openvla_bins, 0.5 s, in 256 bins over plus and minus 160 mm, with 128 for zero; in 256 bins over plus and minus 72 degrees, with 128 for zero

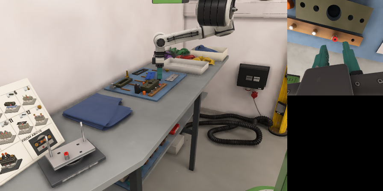R 100 -123 1309, 3 90 43, 8 -43 90, 31. Base. Camera 1397, -3 -91 -42

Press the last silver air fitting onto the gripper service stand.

128 164 145 128 128 128 84 128 128 128
